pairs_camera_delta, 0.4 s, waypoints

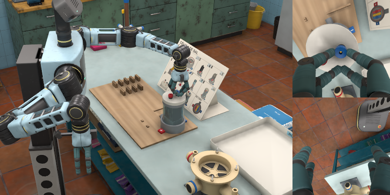R -224 219 1395, 0 84 54, -10 -53 84, 112, tips 19 -66 131, 19 66 131, -19 66 131, -19 -66 131. L 163 -24 1948, -1 84 54, 98 -10 17, 18, tips 19 16 131, 19 -18 132, -19 -6 127, -19 6 127. Base. Camera 1248, 0 -85 -53

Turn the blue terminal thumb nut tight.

R: position x=+0 y=+0 z=+0 thumb thumb_x=+0 thumb_y=+0 thumb_z=+0 index index_x=+0 index_y=+0 index_z=+0 middle middle_x=+0 middle_y=+0 middle_z=+0 ring ring_x=+0 ring_y=+0 ring_z=+0 | L: position x=+1 y=+0 z=+0 rotation rx=+0.1 ry=-0.1 rz=-0.1 grip=+15 thumb thumb_x=+0 thumb_y=+9 thumb_z=+0 index index_x=+0 index_y=-8 index_z=-1 middle middle_x=+0 middle_y=-13 middle_z=+2 ring ring_x=+0 ring_y=+13 ring_z=+2 | base forward=+0 left=+0 turn_left=+0.0
